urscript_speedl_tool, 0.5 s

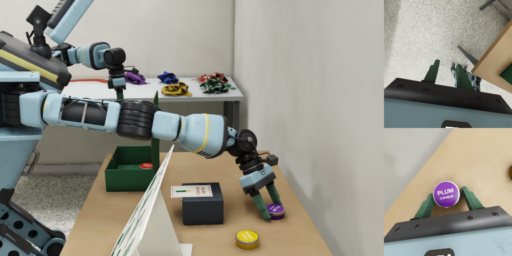R 222 565 1104, 41 86 -31, -60 -1 -80, 67. L -313 420 1820, 7 100 2, 30 0 -95, 40. Base. Camera 582, 0 28 96, 100 1 0

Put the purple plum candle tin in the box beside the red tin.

speedl(in_tool([0.000, 0.000, 0.001, 0.00, 0.00, 0.00]), a=5) # right
rq_move(144) # right
speedl(in_tool([0.000, 0.000, 0.000, 0.00, 0.00, 0.00]), a=5) # left
rq_move(162) # left
set_base([0.000, 0.000, 0.000])
